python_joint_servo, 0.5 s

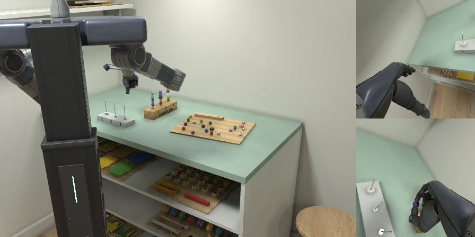R joints 41 61 -78 84 32 -71 48, 611 -208 150, 3 -1 -100, 99 -13 3, 5, tips 18 32 106, 18 60 108, 6 44 65, -10 42 57, -22 41 52. L joints -44 41 52 112 -24 -98 -24, 495 182 218, 0 0 -100, -100 0 0, 96, tips 15 12 123, 21 -106 124, 4 -106 125, -13 -107 122, -28 -104 102. Torso joints 633. Base. Camera -1185 -183 683, 92 -15 -36, -17 -99 -2
right.servo_j([0.723, 1.070, -1.359, 1.464, 0.550, -1.233, 0.837])
right.gripper.move(0.005)
right.move_thumb(0.018, 0.032, 0.106)
right.move_index(0.018, 0.060, 0.108)
right.move_middle(0.006, 0.044, 0.065)
right.move_ring(-0.010, 0.042, 0.057)
right.move_little(-0.022, 0.041, 0.052)
left.servo_j([-0.762, 0.711, 0.911, 1.962, -0.423, -1.714, -0.421])
left.gripper.move(0.096)
left.move_thumb(0.015, 0.012, 0.123)
left.move_index(0.021, -0.106, 0.124)
left.move_middle(0.004, -0.106, 0.125)
left.move_ring(-0.013, -0.107, 0.122)
left.move_little(-0.028, -0.104, 0.102)
torso.move(0.633)
base.move(0.000, 0.000, 0.000)

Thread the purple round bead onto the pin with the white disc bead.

right.servo_j([0.416, 1.089, -1.333, 1.230, 0.533, -1.146, 0.877])
right.gripper.move(0.002)
right.move_thumb(0.018, 0.034, 0.105)
right.move_index(0.019, 0.057, 0.106)
right.move_middle(0.006, 0.045, 0.065)
right.move_ring(-0.011, 0.042, 0.057)
right.move_little(-0.021, 0.040, 0.053)
left.servo_j([-0.762, 0.713, 0.910, 1.963, -0.425, -1.717, -0.422])
